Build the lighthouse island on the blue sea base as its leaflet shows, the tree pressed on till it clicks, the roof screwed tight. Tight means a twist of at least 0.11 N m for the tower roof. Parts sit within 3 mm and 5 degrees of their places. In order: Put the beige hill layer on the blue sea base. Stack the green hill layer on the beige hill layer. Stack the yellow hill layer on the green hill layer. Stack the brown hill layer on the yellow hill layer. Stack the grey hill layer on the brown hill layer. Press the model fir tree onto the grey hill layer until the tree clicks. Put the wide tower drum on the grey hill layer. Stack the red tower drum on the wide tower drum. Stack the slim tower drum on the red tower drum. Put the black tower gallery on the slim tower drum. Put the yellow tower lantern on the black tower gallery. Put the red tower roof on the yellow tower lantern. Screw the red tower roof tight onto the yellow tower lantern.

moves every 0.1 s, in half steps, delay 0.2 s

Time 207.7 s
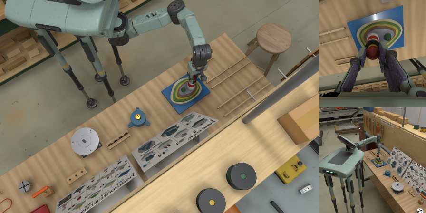C571 R546800397500600500401500485028e526774477

R500502502500618502500e500500500
R500502504502616502500e500500500
R500502504502618502500e500500500
R500502502502618502500e498498500
R500502502502616502500
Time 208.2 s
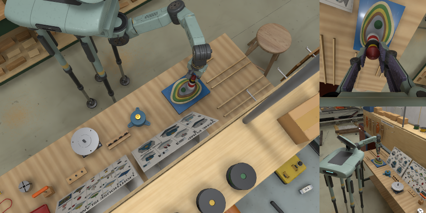C571 R546800397500600500430500571028e526774477

R502502502502616500500e498496500
R502502502502616500500
R502502502500618500500e498494500
R502502502500616500500e500496498
R502502500500608500500
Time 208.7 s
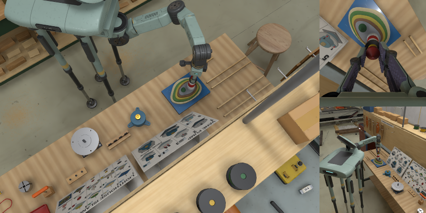C571 R546800397500600500527500596028e526775477

R502502500500598500500
R502502500500576500500
R502502500500554500500
R502502500500530500500
hold
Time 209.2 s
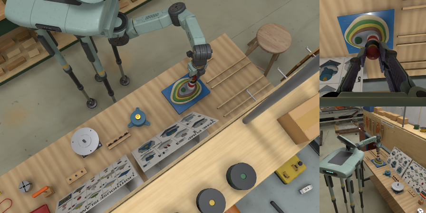C571 R546800397499600500589501545028e527777476

hold
R502502500500500500515
R502502500500500500509
R500500500
hold
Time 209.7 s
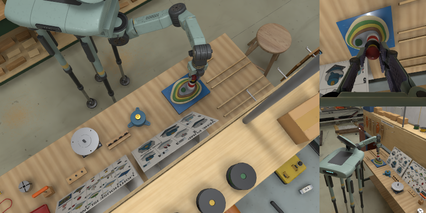C571 R547800397499600500593501536036e527778476

R498498498500494500500
R500500498500464500500
R500500500500432500500
R500500502500402500500
R500500500502386500500
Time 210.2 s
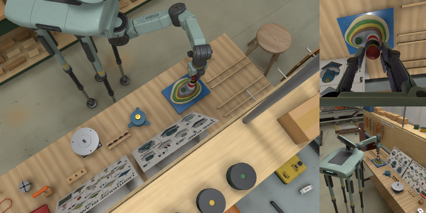C571 R546800397499600500582501557037e527777476

R500500500502382500500e482464508
R500500500500378498500
R500498500500378498500
R500498500500378500500
R500500500500378500500e492484504
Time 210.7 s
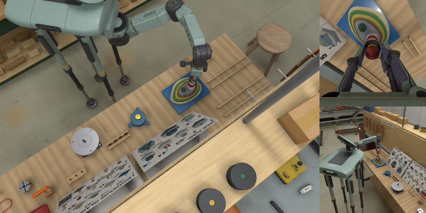C571 R546800397500600501503499600037e523770478

R500500500500382500500
R500502500500378500500e500500502
R502500500500380498500e498500502
R500500500500380498500e502504502
R500498500500382500500e498498502
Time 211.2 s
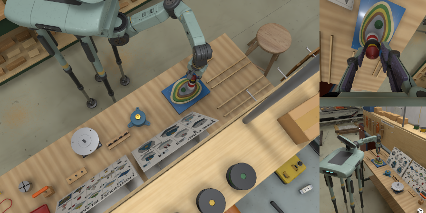C571 R546800397499600501408499539037e521766479

R500500500500380500500e504506500
R500502500500382500500
R500500500500390500500e502502500
R500498502500402500500e500500500
R500502500500420500500
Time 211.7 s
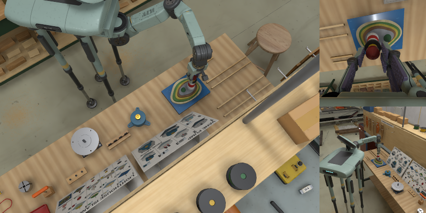C571 R546800397499600500415500448037e521765479

R500502500502444500481e500500500
R500500500502468500500
hold
hold
hold
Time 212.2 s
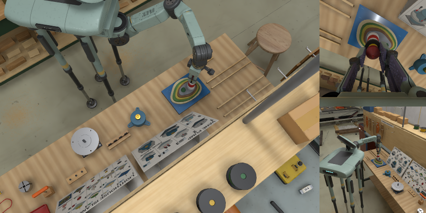C571 R546800397499600501454500411028e521765479

hold
R500502502500506500500
R500502502500532500500
R500502502500564500500
R500502500498592500500
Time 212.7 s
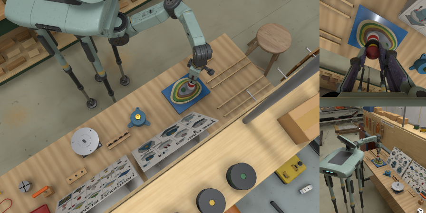C571 R546800397499600501451500413028e521765479

R500502500498606500500
R500502500500614500500
R500502500500616502500
R500502502500614502500
R500502502500614500500e504510498
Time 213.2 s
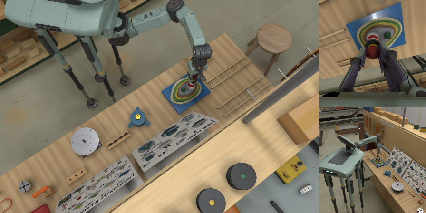C571 R546800397500600500402500481028e524772478

R500502502500616500500
R500502502500614502500e498496502
R498502502500614502500
R498502502500614500500e502502500
R498502502500606500500e496492504
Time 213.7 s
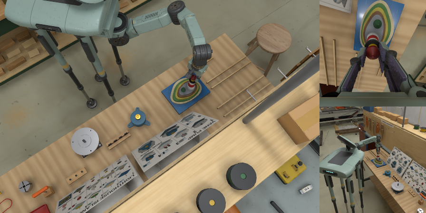C571 R546800397500600500433500574028e526775477

R498502502500594500500
R498502502502574500500
R500500502502554500500
R500500502502530500500
hold
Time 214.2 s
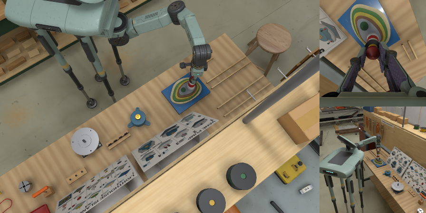C571 R546800397500600500507500600028e526775477

R500500502500504500500
hold
hold
R500500502502500500515
R500500502502500500512
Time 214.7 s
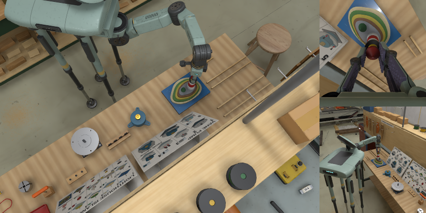C571 R546800397500600500516500599027e526776477

hold
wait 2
R500500500
hold
hold
R500484500
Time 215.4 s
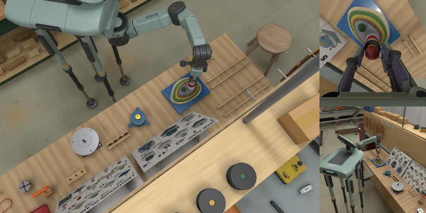C571 R546800397500600501516499599040e526776477

R500468500
R496452502498500500500
R490452506496500496530
R474464518492500488500
R457478531486500480500
R443486543482500472500
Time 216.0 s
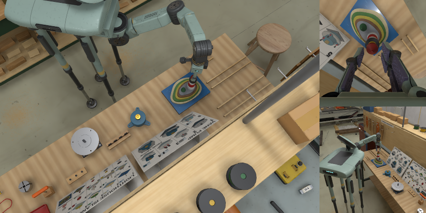C571 R546792398501600499516501599041e525772476

R437488547477500470500
R435488545477500470500
R443490541480500474500
R457492533486500480500
R472494520492500488500
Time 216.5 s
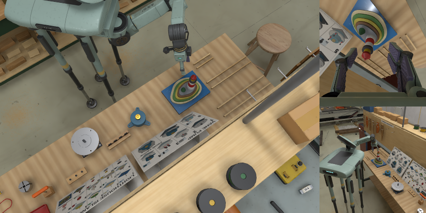C571 R531788407524596483517513598070e520771498

R486498510496500496500
hold
hold
hold
hold
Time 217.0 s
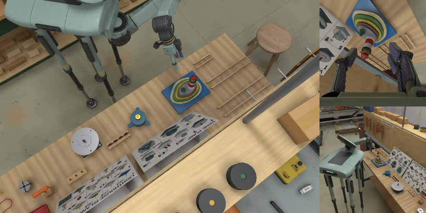C571 R525786412535591476519518596070e517773506

hold
hold
hold
hold
hold
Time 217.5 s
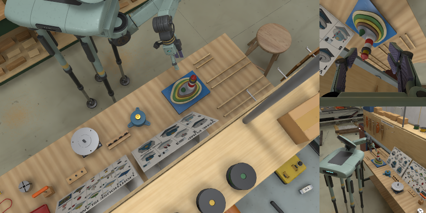C571 R525786412534591476519518597070e517773506

hold
hold
hold
hold
hold
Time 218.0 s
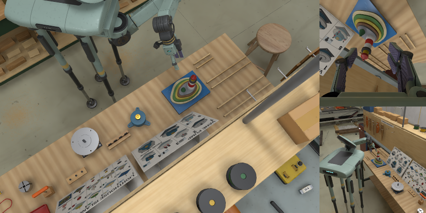C571 R525786412534591476519518597070e517772506

done
